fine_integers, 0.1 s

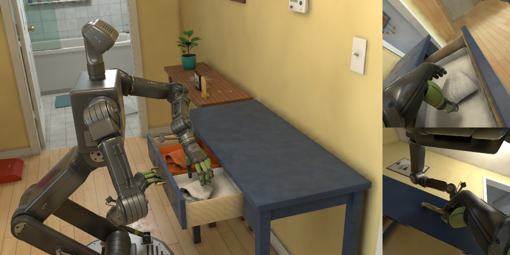R 203 -44 49, 82 56 -10, 9 4 100, 0, tips 16 41 124, 21 54 127, 4 45 122, -13 47 121, -28 49 109. L 363 -136 71, 5 -13 -99, -41 90 -14, 88, tips 15 5 124, 21 -98 125, 4 -99 125, -12 -99 122, -27 -97 106. Base. Camera 215 -1624 896, 9 92 -38, 99 -11 -5
20295,-4442,4920,9262,17230,15729,0,1582,4056,12381,2144,5374,12654,419,4526,12152,-1259,4739,12110,-2850,4851,10867,36318,-13632,7056,-6551,30382,-2197,8799,1479,451,12422,2103,-9844,12523,384,-9851,12503,-1248,-9900,12152,-2733,-9671,10622,0,0,0

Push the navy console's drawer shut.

19831,-4656,4926,9241,17258,15727,49,2065,7673,10374,1749,1845,10574,476,4112,11899,-1259,4732,12111,-2830,4749,10827,36342,-13715,11565,-6553,30396,-2166,8809,1480,454,12419,2083,-9932,12520,380,-9857,12497,-1268,-9848,12192,-2762,-9788,10544,0,2,1
